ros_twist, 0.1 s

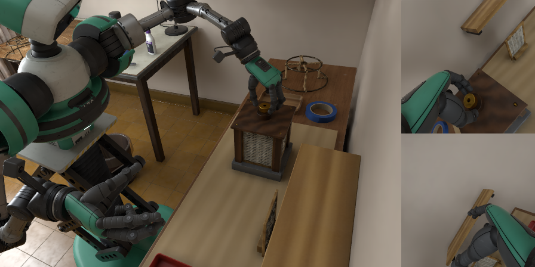R 509 -256 1144, 66 74 9, 75 -65 -10, 96, tips 15 -12 123, 23 106 124, 6 106 125, -10 40 67, -22 39 60. L 582 217 1028, 1 1 -100, -96 28 0, 40, tips 15 -20 124, 24 -74 126, 7 -74 125, -10 -40 66, -22 -39 59. Base. Camera 771 -498 1533, -39 67 -63, 90 43 -10

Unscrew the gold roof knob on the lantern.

right_twist: {linear: {x: 0.000, y: 0.000, z: 0.000}, angular: {x: 0.00, y: 0.00, z: 0.00}}
right_gripper: {position: 0.096}
right_thumb: {thumb_x: 0.000, thumb_y: 0.000, thumb_z: 0.000}
right_index: {index_x: 0.000, index_y: 0.000, index_z: 0.000}
right_middle: {middle_x: 0.000, middle_y: 0.000, middle_z: 0.000}
right_ring: {ring_x: 0.000, ring_y: 0.000, ring_z: 0.000}
right_little: {little_x: 0.000, little_y: 0.000, little_z: 0.000}
left_twist: {linear: {x: 0.005, y: -0.002, z: -0.001}, angular: {x: -0.02, y: -0.02, z: -1.74}}
left_gripper: {position: 0.040}
left_thumb: {thumb_x: 0.000, thumb_y: 0.000, thumb_z: 0.000}
left_index: {index_x: 0.000, index_y: 0.000, index_z: 0.000}
left_middle: {middle_x: 0.000, middle_y: 0.000, middle_z: 0.000}
left_ring: {ring_x: 0.000, ring_y: 0.000, ring_z: 0.000}
left_little: {little_x: 0.000, little_y: 0.000, little_z: 0.000}
cmd_vel: {linear: {x: 0.000, y: 0.000}, angular: {z: 0.00}}
